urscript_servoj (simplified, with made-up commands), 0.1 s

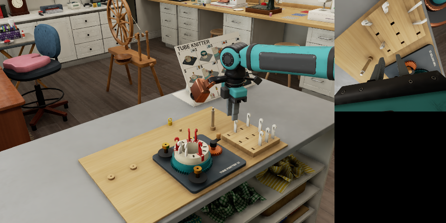R joints -4 -8 106 1 82 -63, 570 42 120, 0 1 -100, -93 38 0, 30. Camera -82 839 674, 71 -54 -46, -63 -78 -5
servoj([-0.0781, -0.1438, 1.8504, 0.0093, 1.4327, -1.1053])
rq_move(186)

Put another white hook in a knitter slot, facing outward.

servoj([-0.0228, -0.1379, 1.8623, -0.0005, 1.4175, -1.4494])
